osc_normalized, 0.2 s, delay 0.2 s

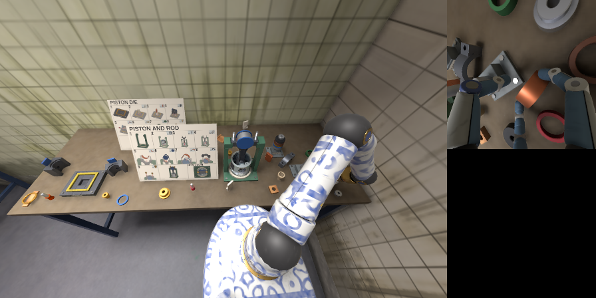R 376 -380 29, 48 14 -86, -82 -26 -50, 60, tips 0 -29 145, 39 17 146, -38 17 146. Base. Camera 16 144 752, 63 -5 -77, -8 -100 0

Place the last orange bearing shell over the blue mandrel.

[-0.003, 0.009, -0.001, 0.001, -0.003, -0.087, 0.36, 0.000, 0.000, 0.000, 0.000, 0.000, 0.000, 0.000, 0.000, 0.000, 0.000, 0.000, 0.000]
